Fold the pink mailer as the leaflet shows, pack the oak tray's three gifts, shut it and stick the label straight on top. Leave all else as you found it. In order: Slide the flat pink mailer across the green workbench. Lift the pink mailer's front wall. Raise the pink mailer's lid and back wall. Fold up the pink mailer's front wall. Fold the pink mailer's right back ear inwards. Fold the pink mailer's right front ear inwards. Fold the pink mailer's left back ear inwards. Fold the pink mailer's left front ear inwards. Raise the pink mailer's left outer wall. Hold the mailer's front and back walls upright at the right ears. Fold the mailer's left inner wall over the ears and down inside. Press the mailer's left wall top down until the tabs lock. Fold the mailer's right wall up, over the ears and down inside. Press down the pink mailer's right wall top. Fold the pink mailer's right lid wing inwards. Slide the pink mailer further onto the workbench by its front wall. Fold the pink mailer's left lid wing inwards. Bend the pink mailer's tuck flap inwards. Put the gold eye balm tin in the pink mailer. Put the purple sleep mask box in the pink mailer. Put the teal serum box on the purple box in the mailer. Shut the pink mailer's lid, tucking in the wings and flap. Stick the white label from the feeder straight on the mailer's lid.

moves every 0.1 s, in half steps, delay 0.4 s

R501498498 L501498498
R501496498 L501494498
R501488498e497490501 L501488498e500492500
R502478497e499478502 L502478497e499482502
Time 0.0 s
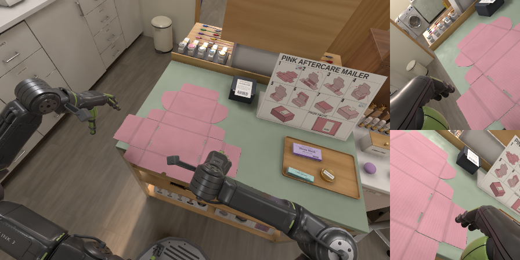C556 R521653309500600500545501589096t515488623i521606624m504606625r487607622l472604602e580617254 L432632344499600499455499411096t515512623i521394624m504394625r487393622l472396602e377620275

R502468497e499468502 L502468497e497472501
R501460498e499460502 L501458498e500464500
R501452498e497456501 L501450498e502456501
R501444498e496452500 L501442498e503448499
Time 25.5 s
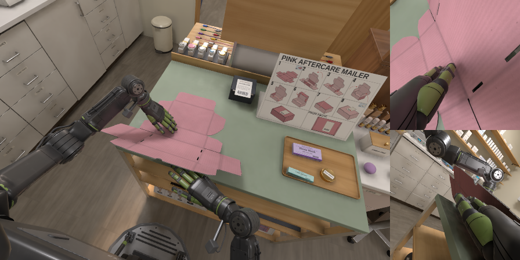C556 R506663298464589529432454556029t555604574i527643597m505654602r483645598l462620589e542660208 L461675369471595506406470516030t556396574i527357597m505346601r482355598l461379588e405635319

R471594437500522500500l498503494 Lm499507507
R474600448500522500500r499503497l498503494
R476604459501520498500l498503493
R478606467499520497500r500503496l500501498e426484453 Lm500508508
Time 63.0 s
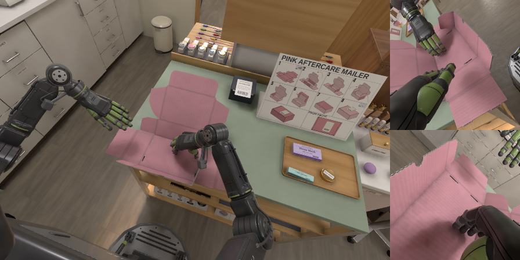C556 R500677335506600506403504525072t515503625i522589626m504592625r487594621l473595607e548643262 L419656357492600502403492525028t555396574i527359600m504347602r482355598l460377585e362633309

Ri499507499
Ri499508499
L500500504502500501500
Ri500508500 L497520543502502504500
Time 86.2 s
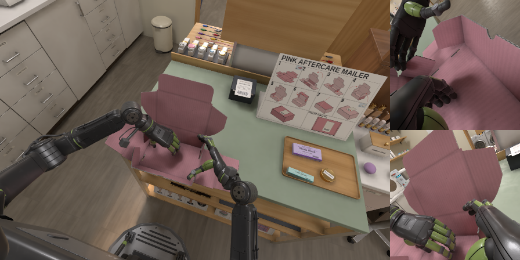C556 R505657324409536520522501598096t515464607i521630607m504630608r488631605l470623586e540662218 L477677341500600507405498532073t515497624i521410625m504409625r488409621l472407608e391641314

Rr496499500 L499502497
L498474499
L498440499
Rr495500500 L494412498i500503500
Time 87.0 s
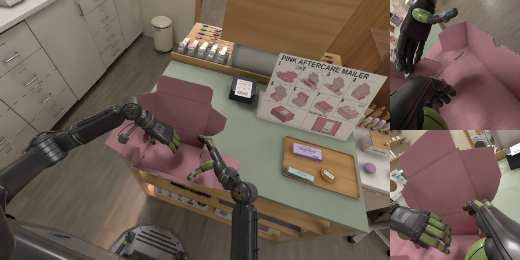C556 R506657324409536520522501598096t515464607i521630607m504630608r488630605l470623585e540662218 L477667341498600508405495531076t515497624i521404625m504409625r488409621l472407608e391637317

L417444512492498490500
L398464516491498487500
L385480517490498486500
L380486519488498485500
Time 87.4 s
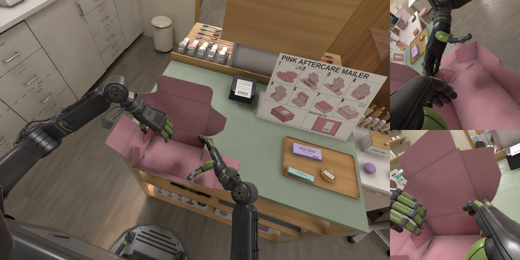C556 R506657324409536520522501598096t515464607i521630607m504630608r487631604l470623585e540662218 L468647342500600506405498531073t515497624i521409625m504409625r488409621l472407608e386630321

L384492519488498481500
L391502519487498475500
L404518517485498467500
L416532518486498458500
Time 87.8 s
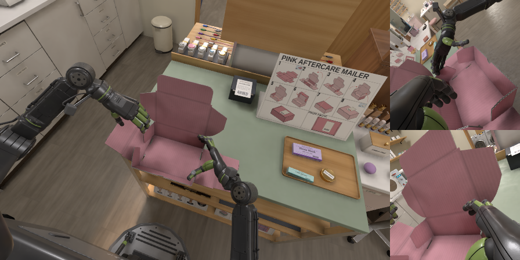C556 R505657324409537520522501598096t515464607i521630607m504630608r487631604l470623585e540662218 L445641345510599499405510529073t515497624i521409625m504409625r488409621l472407608e367628315

L430546517486496451500
L444558514484494447500
L466570505485492448500
L490576496488492452500
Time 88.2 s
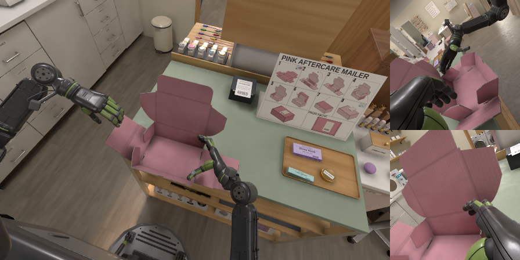C556 R505657324409537520522501598096t515464607i521630607m504630608r487631604l470623585e540662218 L425644349535593490410536526073t515497624i521409625m504409625r488409621l472407608e353631303

Rr497498501 L519568488491492461500e533550474
L541548483494494475500
L541526483497496486500
L524510489
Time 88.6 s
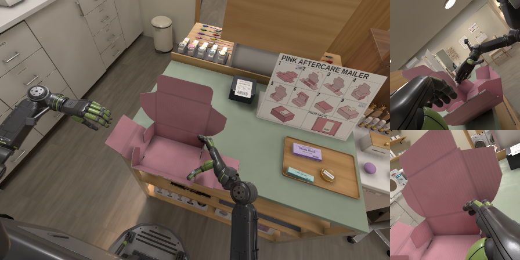C556 R505657324409537520522501598096t515464607i521630607m504630608r487631604l470623585e540662218 L418657351568571485430570515073t515497624i521409625m504409625r488409621l472407608e356642294

R499500497
Lm500500501
Rr499499500
Rl500502498
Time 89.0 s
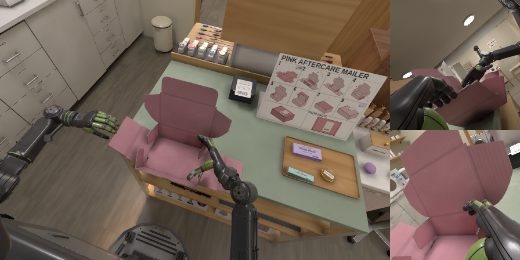C556 R505657324409537520522502598096t515464607i521630607m504630608r486631605l470624585e540662218 L424664349578561485440579511073t515497624i521409625m504409625r488409621l472407608e360648290

Rl500502497 L509496496i500501501
Rr499500501 L531486489501502503500
R502498497r500500501l500501498 L549476482501504506500
R504498493l501500500 L556472479501506506500i501502500
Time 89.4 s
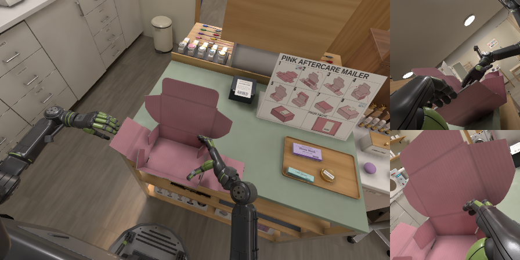C556 R505657324409537520522502598096t515464607i521630607m504630608r486630604l470624585e540662218 L424664349578561485440579511073t515497624i521409625m504410626r488409621l472407608e360648290

R506500490l501499502 L555474480501506506500
R510500485499498502500 L550478484502508504500
R512500484r500499501l500500501 L544480487501508503500i500502500
R512500484 L540482490501508503500m500498499
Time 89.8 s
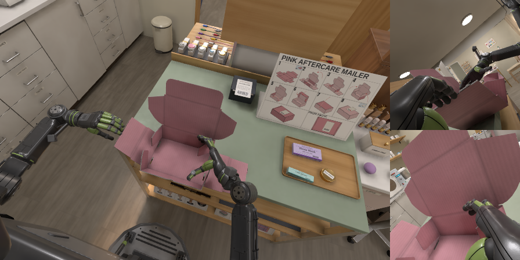C556 R506657323409536520522502598096t515464607i521630607m504630608r487631604l469626582e540662217 L433660346576563483438578513073t515497624i521409626m504410626r488409621l472407608e361649290

R509500486497500501500 L537486490502506501500
R505500489 L534490488i499501500
R500502488499498502500 L528494489m500499500
R496506488l500502498 L517496492
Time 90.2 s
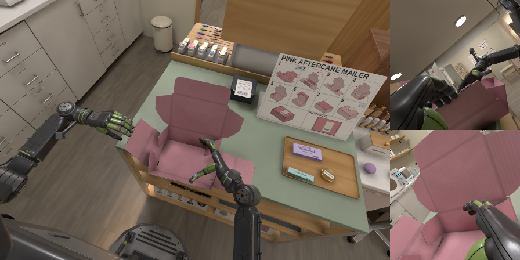C556 R508658321409536519521503598096t515464607i521630607m504630608r487630605l469625584e541661215 L442656343573565479437576517072t515497624i522410626m504410625r488409621l472407608e365649293

R494508487r500501499 Li500502500
R492510486503498499500l500501499 L501500498m500500501
R492514486508498498500
R494522487518498495500l500499501
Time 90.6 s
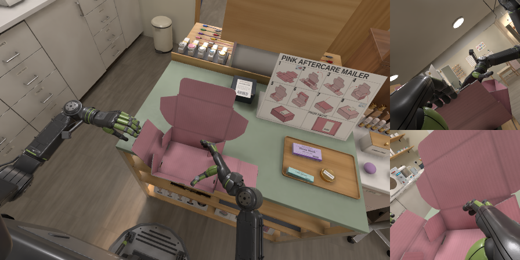C556 R508658318408536518520504598096t515464607i521630607m504630608r487630605l469625584e541661213 L448655341573565478438576518073t515497624i521409625m504409625r488409621l472407608e367650294

R495526490526500493500
R494530494532500490500 Li500502500
R495528497531500491500
R498520499519500493500t497500500
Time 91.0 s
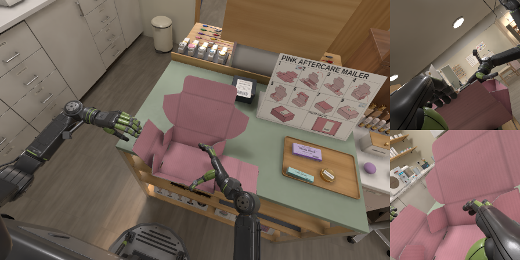C556 R507662316409537519519497598096t515464607i521630607m504630608r487631604l469625583e539662209 L448655342573565478438576518073t515497624i521409625m504409626r488409621l472407608e368650294

Rt495500500
R501502503503500499500t494501500
Rt493501500
Rt492502500
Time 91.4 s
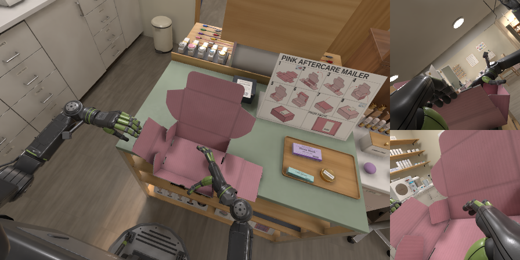C556 R506667315411538526518478596096t519463606i521630607m504630608r487631604l469625583e532664206 L448655341573565479438576518073t515497624i521409625m504409626r488409621l472407608e368650294

Rt493505505i500494505m500495505r501495504l501497505
R507502504t496512510i500487510m500488510r501488510l503491511
R512502507503498499500t497513511i500487510m500488510r500488510
R512502510t496512509i500487509m500487509r500488509l501491508
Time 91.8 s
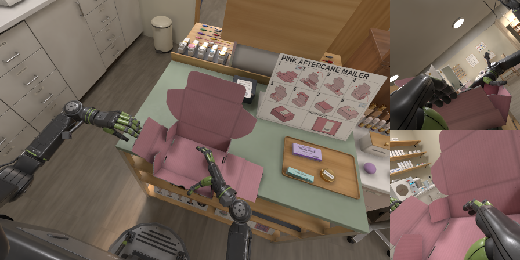C556 R505667315411538526519477596096t519463605i521630607m504630608r487631604l469625583e532664206 L448655341573565479438576518073t515497624i521409625m504409626r488409621l472407608e368650294

R512502510504498500500t493510507i500488507m500487508r500487508l500490508
R514502511t492510506i500494503m500494503r500494504l500491507 Li500503501
R514502511503498499500t491510506i500496503m500495503r500494503 Li500502501
R512502510t491511506
